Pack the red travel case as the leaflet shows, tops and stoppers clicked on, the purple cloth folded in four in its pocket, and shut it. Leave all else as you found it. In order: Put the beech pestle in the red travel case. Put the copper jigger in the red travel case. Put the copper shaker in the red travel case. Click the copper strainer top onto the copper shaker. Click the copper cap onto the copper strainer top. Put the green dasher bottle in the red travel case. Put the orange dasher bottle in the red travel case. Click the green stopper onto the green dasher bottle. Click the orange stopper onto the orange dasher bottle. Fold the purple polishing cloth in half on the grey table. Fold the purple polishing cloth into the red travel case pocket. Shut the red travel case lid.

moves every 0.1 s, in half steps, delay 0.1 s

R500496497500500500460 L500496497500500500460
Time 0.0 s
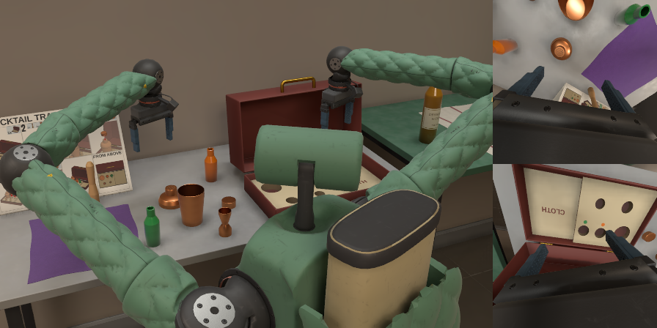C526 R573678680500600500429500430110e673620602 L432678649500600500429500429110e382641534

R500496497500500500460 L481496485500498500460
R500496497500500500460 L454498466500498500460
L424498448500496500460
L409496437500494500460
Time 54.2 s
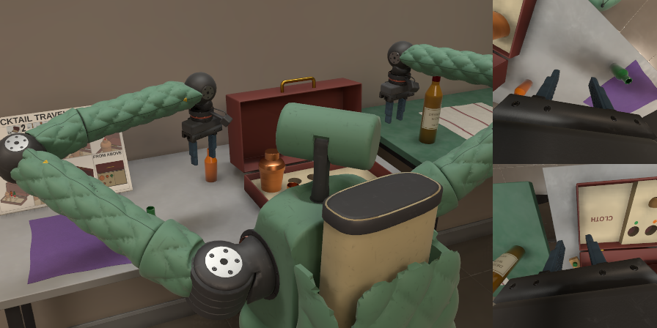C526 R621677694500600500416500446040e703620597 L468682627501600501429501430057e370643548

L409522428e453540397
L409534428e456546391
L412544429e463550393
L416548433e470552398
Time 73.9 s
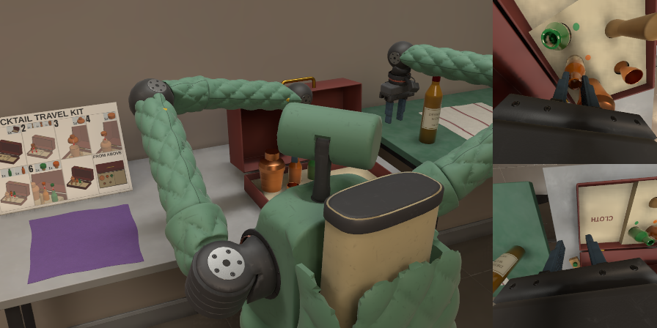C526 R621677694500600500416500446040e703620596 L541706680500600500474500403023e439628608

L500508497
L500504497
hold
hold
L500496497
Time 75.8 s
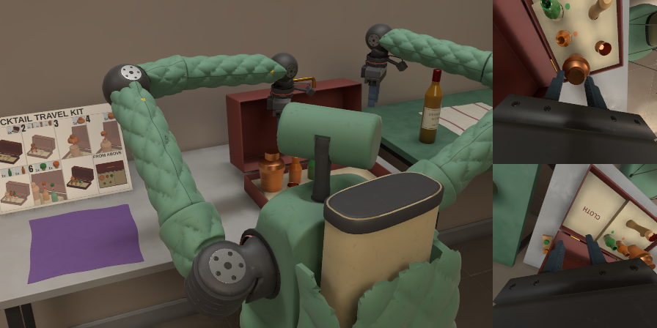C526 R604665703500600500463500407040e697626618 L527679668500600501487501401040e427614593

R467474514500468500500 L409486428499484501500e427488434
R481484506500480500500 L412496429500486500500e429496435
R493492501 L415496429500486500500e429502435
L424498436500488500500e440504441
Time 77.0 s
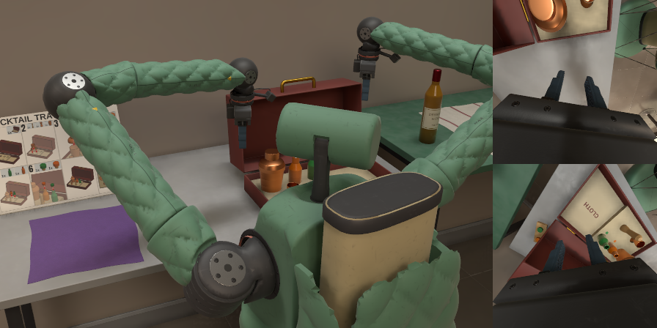C526 R599661706500600500480500402040e693623623 L498676646500600500504500400040e400610567

R507500499501500501500 L507498499500500500500 B499472459
B499467453
B499470457
B499480471
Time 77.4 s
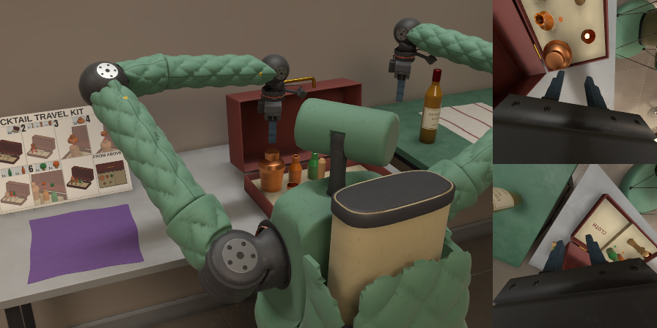C526 R632662705499600500469500405040e713625613 L525677657499600500492500400040e416610587

L482496492
hold
hold
hold
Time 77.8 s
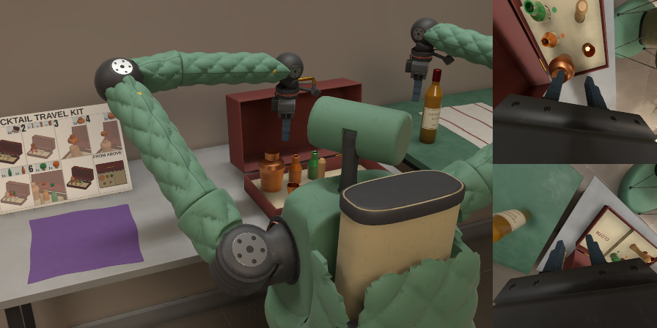C526 R639661702500600501466501406040e721622607 L531676658500600501489501401040e422611594

R514504504
L508498500
hold
hold
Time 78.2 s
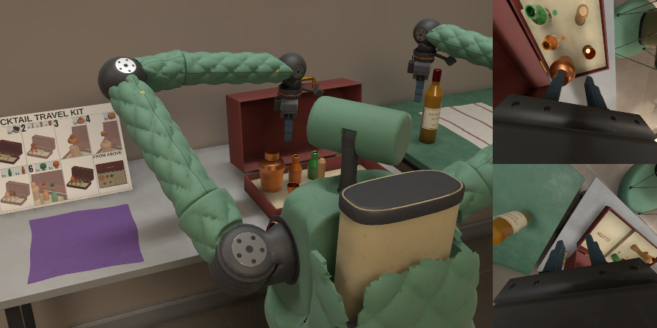C526 R642662703499600500466500406040e722624607 L533677659500600500488500401040e424610596

hold
hold
R485520519501492504505 L485498481
R467542541500482508500 L467498463
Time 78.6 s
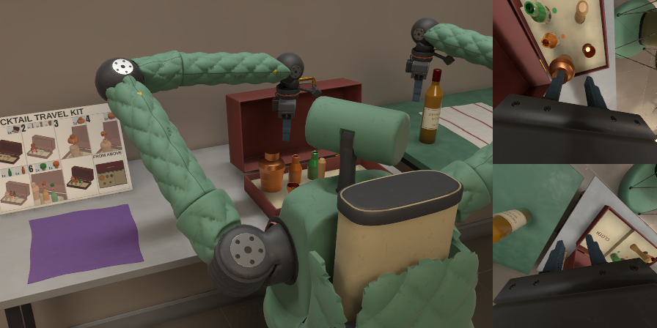C526 R640662703500600500466500406040e721624607 L532676659500600500489500401040e423610595

R449560557499474511500 L448496448
R441562560501472513500 L441498443e450508453
R438572566501470516500 L448496445e456506456
R441570566501470516500 L463496458e471506470
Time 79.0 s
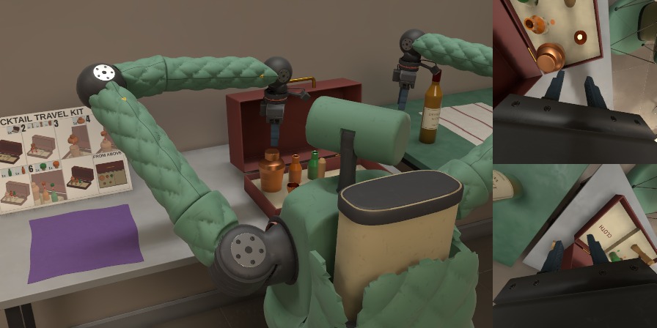C526 R630675716492600499484498401045e717626618 L521677649500600501489501401040e413612586

R444572569501470516500 L481496476
R444572569501470516500
R441572569501470516500 L500498497
R440570567501470516500
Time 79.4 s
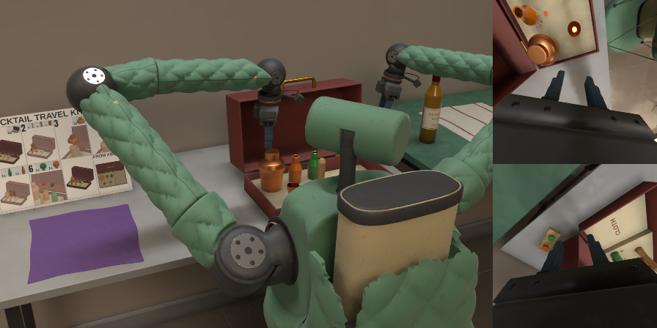C526 R618690730482598495506496400045e709628632 L518676645500600500489500401040e409612581

R438568566502470517500
R441566563502470517500
R443570565501470516500
R446572562502472514500
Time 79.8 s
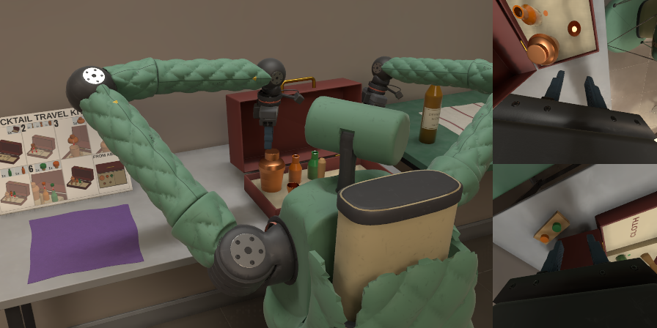C526 R606705744473596490528497404045e698631647 L518676645500600500489500401040e409612581

R459566544502480511500
R477554523503490506500
R490530507
hold
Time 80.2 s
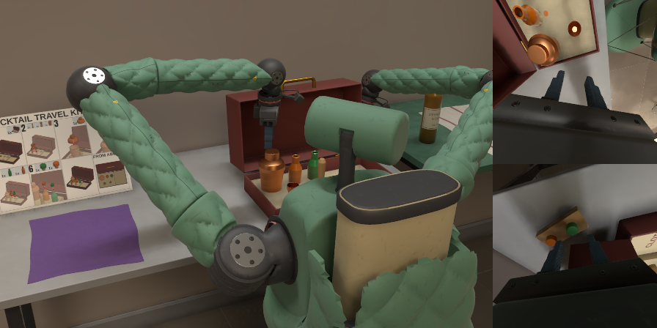C526 R599719753469594486539500408045e689636659 L518676645500600500489500401040e409611581

R499496499501500501500
hold
hold
hold
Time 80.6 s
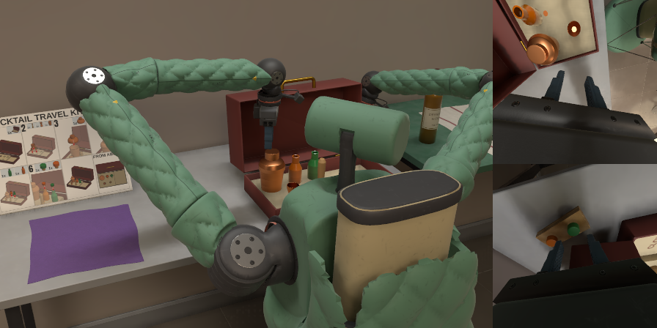C526 R599719753468594487539500408045e688637659 L518676645500600500489500401040e409611581

R499496496
hold
R502496496 L502498496
hold
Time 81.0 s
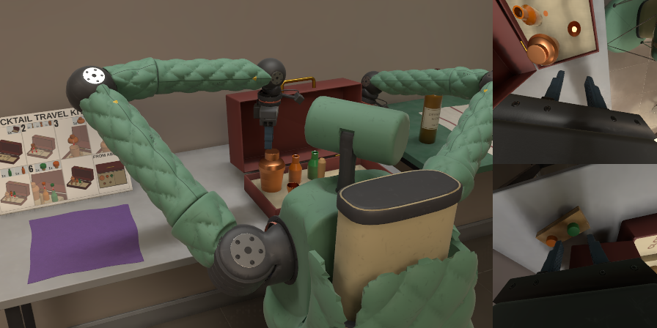C526 R599719753468594487539500408045e689637659 L518676645500600500489500401040e409611581

L500498497
hold
hold
R497512497e481502517
R496530498499500499500
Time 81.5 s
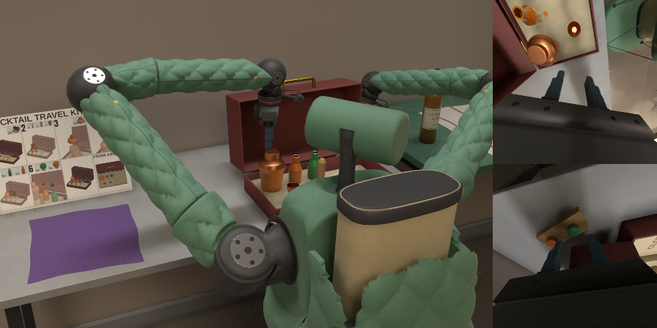C526 R599719753468594487539500408045e689637659 L518676645500600500489500401040e409611581

R496538498
R499534499
R500520497
hold
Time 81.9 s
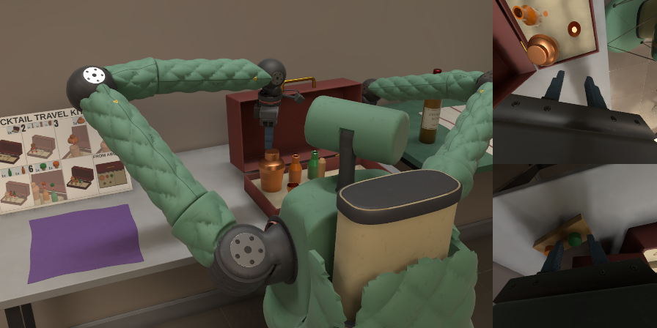C526 R599727753469594486539499408045e687638661 L518677645500600500489500401040e409611581

L499496496
R500496497500500500460
R500496497500500500460
R500496497500500500460
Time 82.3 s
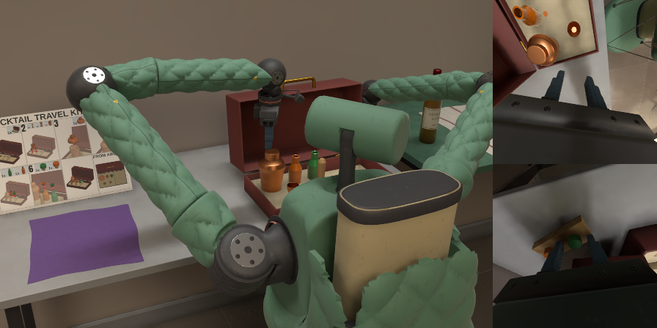C526 R599728753469594486539499408042e687639661 L518676645500600500489500401040e409611581

R500496497500500500469
hold
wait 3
R500468494
R505442485
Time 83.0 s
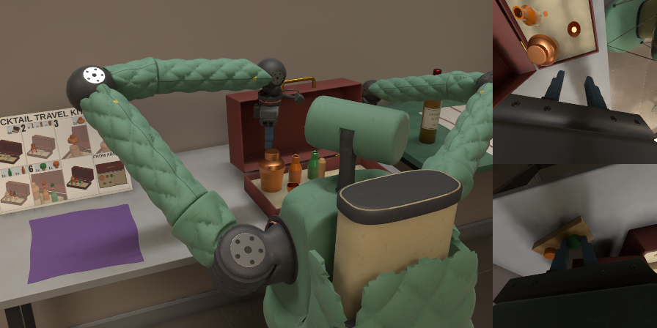C526 R599728753469594486539499408024e687639661 L518676645500600500489500401040e409611581

R522438456503502500500
R541454426500504500500
R552464411500504500500
R552468408500504500500
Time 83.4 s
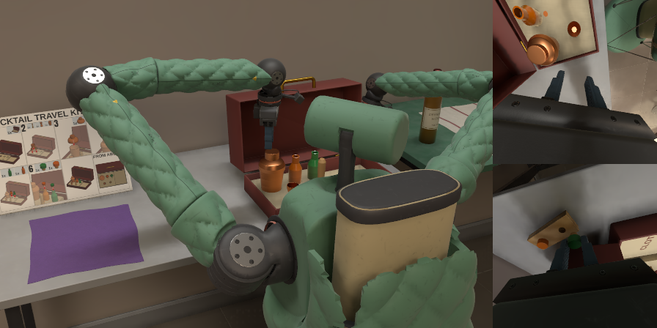C526 R603718745468594487538500407024e697638653 L518676645500600500489500401040e409611581

R549468405500504500500e576534432
R544466405497504500500e570542435
R528460400497504500500e564552440
R511460399499504499500e552560453
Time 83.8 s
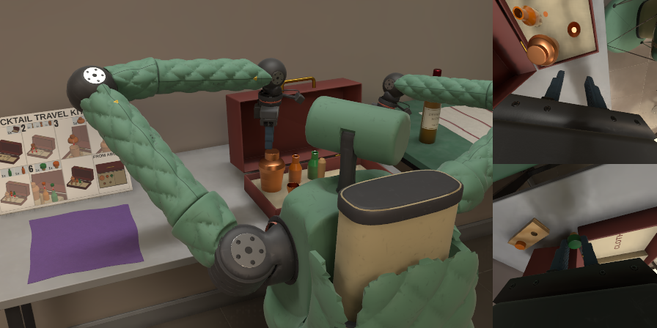C526 R613712726467594489535501406024e714646637 L518676645500600500489500401040e409612581

R480456405499504499500e530532471
R454456415499506499500
R431456425
R420458435499504501500
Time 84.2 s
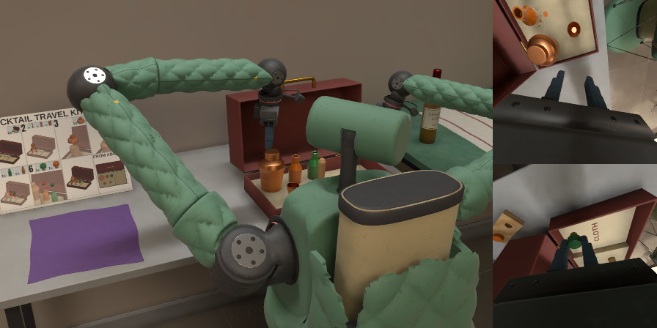C526 R610703708467594490531501405024e722654629 L518676645500600500489500401040e409612581

R413460441499504501500
R408462445500506500500
R406466452
R400468458500504503500
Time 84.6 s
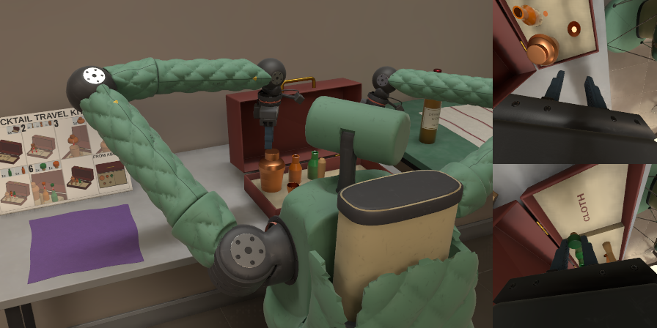C526 R593696696468594491528500404024e716640631 L518676645500600500489500401040e409612581

R398474467500504503500
R392480473500506503500
R394486477
R400494482501504501500
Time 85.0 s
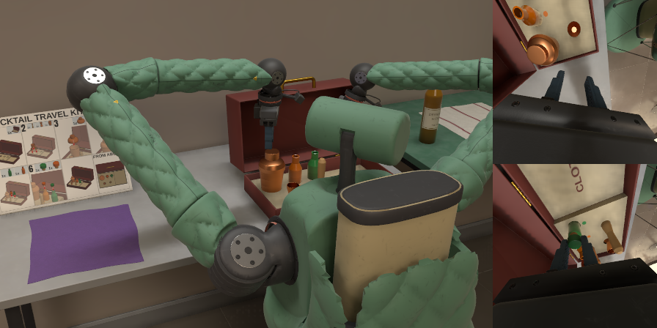C526 R573691689467594492525500403024e702622637 L518676645500600500489500401040e409611581

R429512486
R464526492
R486522496
hold
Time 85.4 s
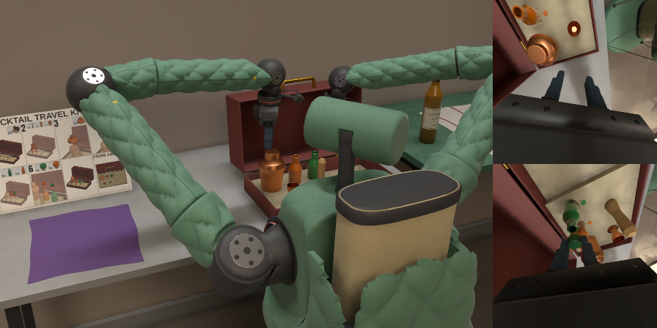C526 R558694686467594493523501403024e690613642 L518676645500600500489500401040e409611582

hold
hold
hold
hold
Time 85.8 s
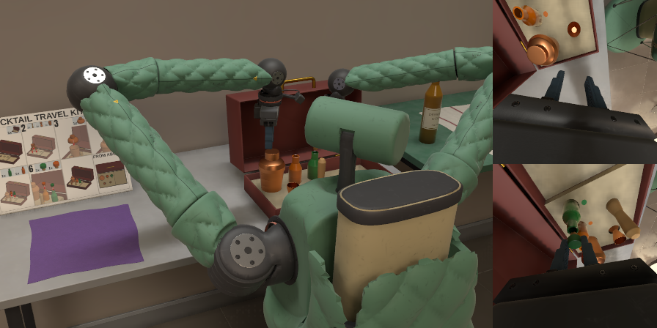C526 R557695686466594493523501403024e689613643 L518676645500600500489500401040e409611581

R500498500
R500498500
hold
hold
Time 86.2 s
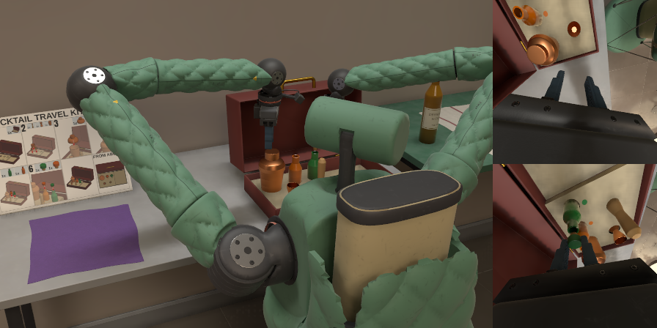C526 R557695687466594493523501403024e689613643 L518676645500600500489500401040e409611581

R499498499
R499502499500502500500
R499506499499502499500
R500508497
R500508497
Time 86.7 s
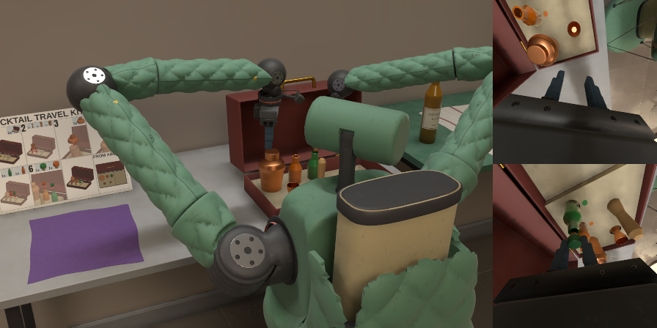C526 R557696687467594492522500403024e689613644 L518676645500600500489500401040e409611581

R500508497
R500508497
R499506499
R497506497
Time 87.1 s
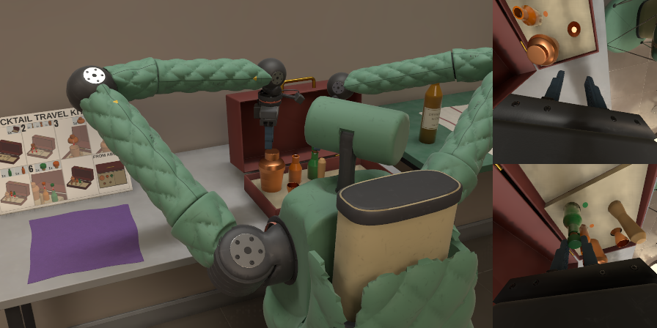C526 R557699687467594492522500403024e689614644 L518676645500600500489500401040e409611581

R497508497
R500508497
R500508497
R500508497
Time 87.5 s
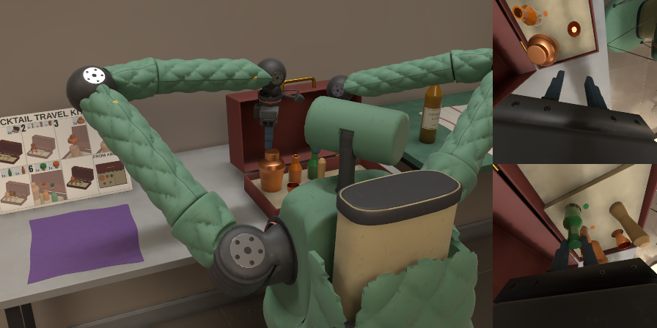C526 R557701687467594492523500403024e688614645 L518676645500600500489500401040e409611581

R500508497
R500512497500500500500
R499512499
R499510499
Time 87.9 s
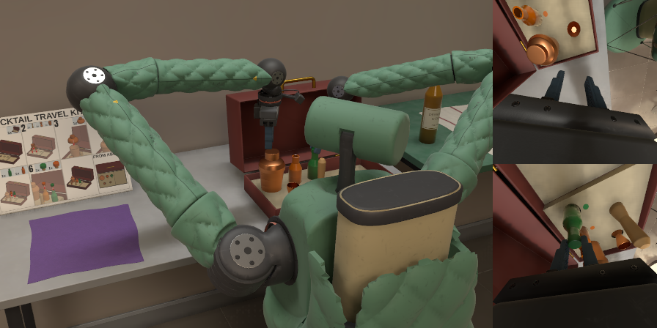C526 R557701687466594492523500403024e689615645 L518676644500600500489500401040e409611582

R499506499
R499502499
hold
hold
R500496497500500500500
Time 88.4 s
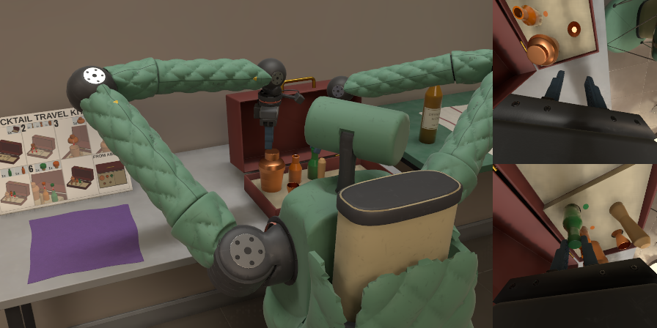C526 R557701687466594492523499403024e689615645 L518676645500600500489500401040e409612582

hold
hold
hold
R499496496501500499518 L484498488500486500500
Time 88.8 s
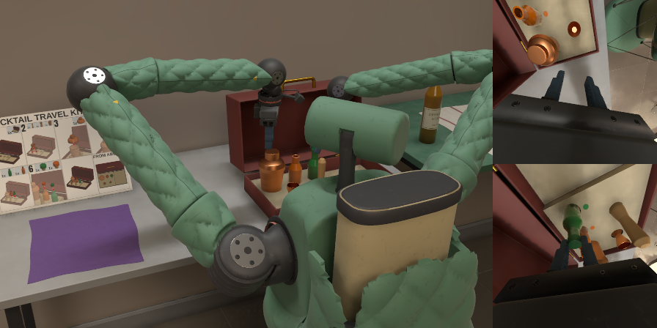C526 R557701687466594491523499403024e689615645 L518676645500600500489500401040e409611582

R499492496501500499522 L467498478500474500500
R501470499 L458496474500466500500
R513452502 L456496472500464500500
R549460515500498503500 L458498474500464500500e477496459
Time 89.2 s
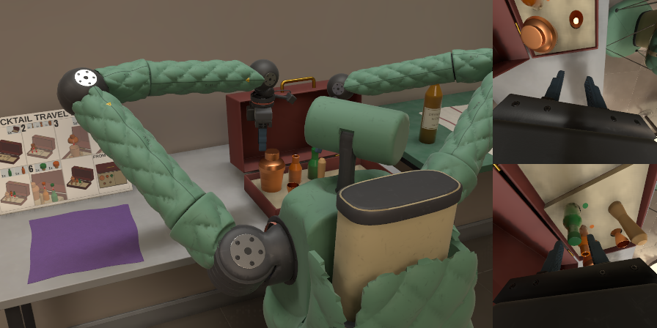C526 R557698687467594492523500403046e689614645 L512676641500600500507500400040e406611576

R583486527500494503500 L458498474500464500500e477496456
R604502536498494504500 L459496475500464500500e475500458
R604506536499494501500 L458498474500466500500e477502459
R604506538499494501500 L455498473500464500500
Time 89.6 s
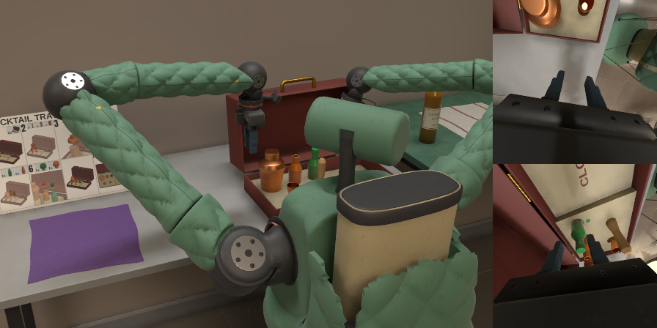C526 R575695693464593490526500403046e702625639 L503676636500600500532500405040e401609566

R601504535499492501500 L453498472500464500500
R604504536500492503500 L455498473500464500500
R606506537501494501500 L458498474500466500500
R604510544500494500500 L460498474500468500500
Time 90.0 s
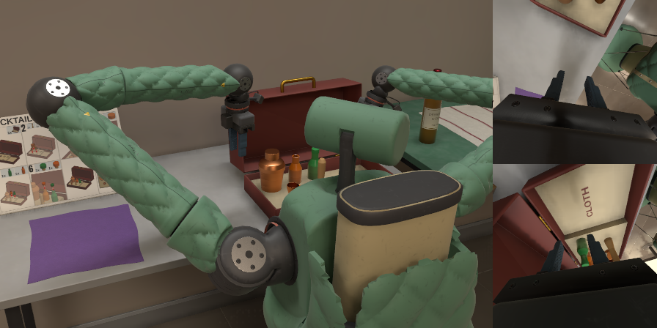C526 R596697701463592488531500405046e716643632 L494676631500600500555500417040e395610555

R595512552499490501500 L464498478500472500500e488500468
R571516571499484501500 L477498486500482500500e497496481
R549520588500478500500 L489498494e503498500
R513524598501474499500 Le504502510
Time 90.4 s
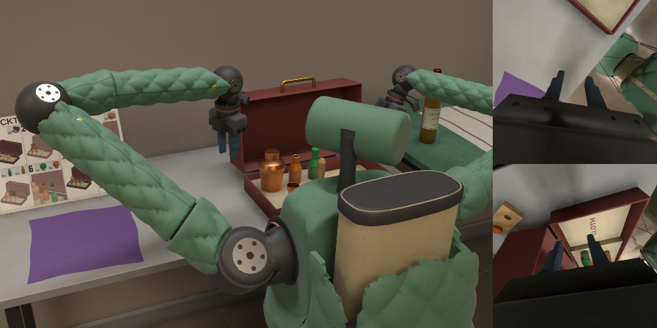C526 R614700713462591484539500408046e722656630 L488677628500600500569500427040e392610547

R485524600501472499500
R467526602501470499500
R462526598501472499500
R459528598503472500500
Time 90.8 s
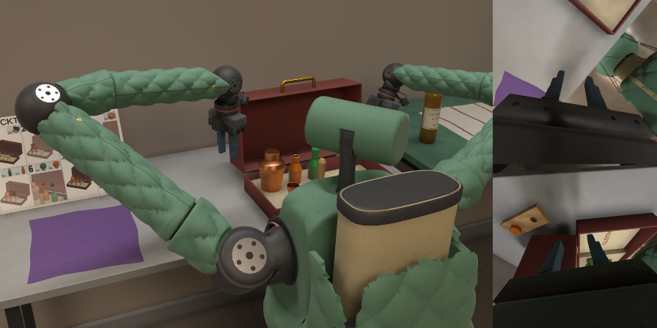C526 R612706734467591476557499418046e707641643 L488677628500600500568500427040e392610547

R458526597503472500500
R455526594503474500500
R448524586501472499500
R437522567501468499500
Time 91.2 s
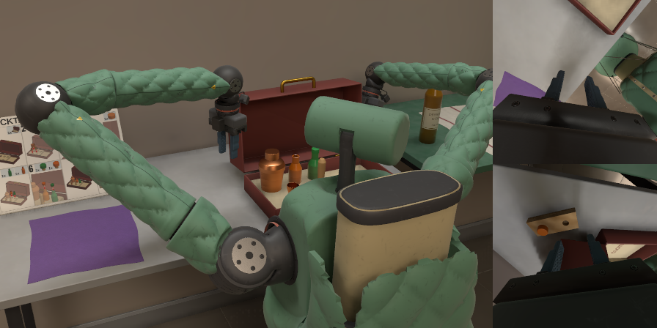C526 R604712755471591470572500430046e686637661 L488677628500600500568500427040e392610547

R428518543503466500500
R436522522501470501500
R454524509500480500500
R476518503500490500500
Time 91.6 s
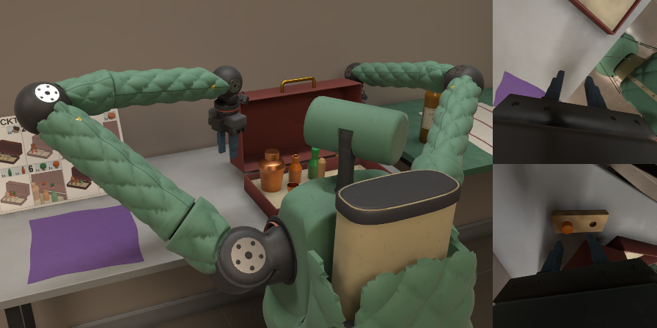C526 R591717763479591465585500448046e667638674 L488677628500600500568500427040e392610547

hold
hold
hold
hold
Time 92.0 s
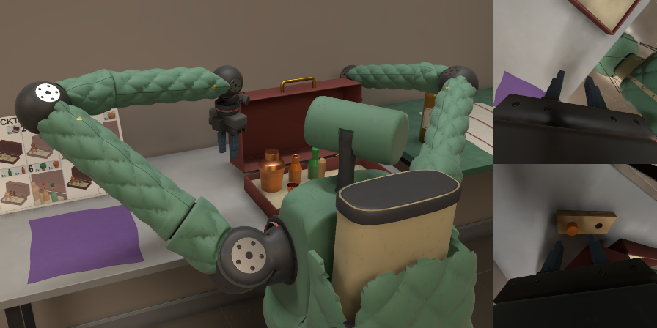C526 R589719764479591464587500450046e664640676 L488676628500600500568500427040e392609547

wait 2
L497498497
R499494496
hold
L500498497
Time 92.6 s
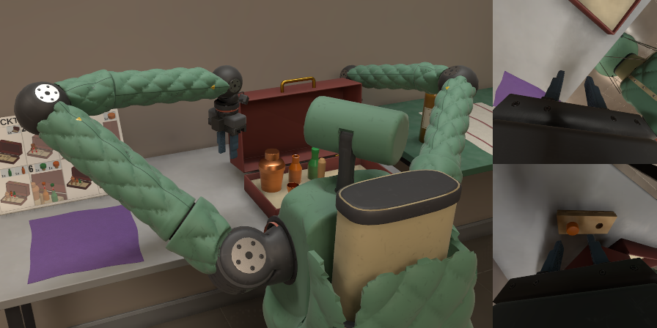C526 R589719764479591464587500450046e664639676 L488677628500600500568500427040e392610546

hold
R499506499501500499500
R497524500
R497536500503498500500
